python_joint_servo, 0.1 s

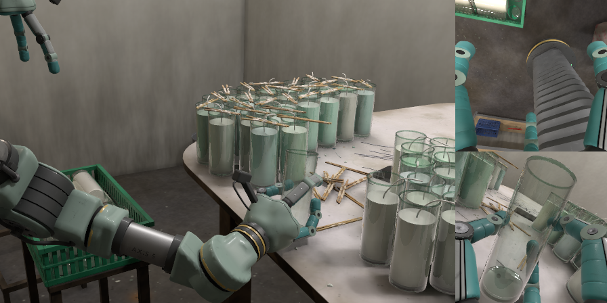R joints 38 -1 92 74 -133 77 137, 550 -573 72, 93 -33 17, -34 -94 0, 46, tips 0 -39 146, 24 18 145, -19 14 144. L joints 103 7 -93 83 -113 110 -49, 499 -32 265, 0 0 -100, 0 -100 0, 142, tips 0 82 147, 71 -41 147, -71 -41 147. Torso joints 440. Camera -275 -727 453, 88 32 -35, 34 -94 1
right.servo_j([0.668, -0.025, 1.604, 1.297, -2.320, 1.340, 2.397])
right.gripper.move(0.046)
right.move_thumb(0.000, -0.039, 0.146)
right.move_index(0.024, 0.018, 0.145)
right.move_middle(-0.019, 0.014, 0.144)
left.servo_j([1.798, 0.121, -1.624, 1.450, -1.964, 1.913, -0.863])
left.gripper.move(0.142)
left.move_thumb(0.000, 0.082, 0.147)
left.move_index(0.071, -0.041, 0.147)
left.move_middle(-0.071, -0.041, 0.147)
torso.move(0.440)

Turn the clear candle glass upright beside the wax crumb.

right.servo_j([0.664, -0.025, 1.605, 1.297, -2.320, 1.341, 2.396])
right.gripper.move(0.031)
right.move_thumb(0.000, -0.028, 0.144)
right.move_index(0.021, 0.007, 0.143)
right.move_middle(-0.023, 0.013, 0.145)
left.servo_j([1.798, 0.120, -1.624, 1.448, -1.964, 1.913, -0.864])
